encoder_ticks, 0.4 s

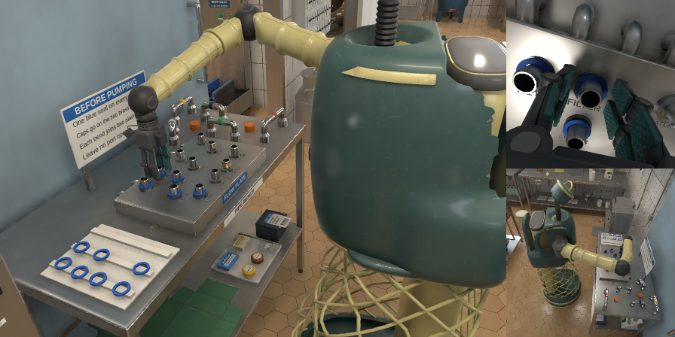R joints 102 37 70 108 96 75 -101, 702 -87 75, -1 0 -100, -19 -98 0, 48. Torso joints 629. Base. Camera 51 925 750, 27 -81 -51, -96 -28 -6
3210,2466,2840,3274,3139,2902,904,48,629,0,0,2048

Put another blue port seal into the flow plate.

3238,2425,2870,3258,3182,2933,924,53,629,0,0,2048
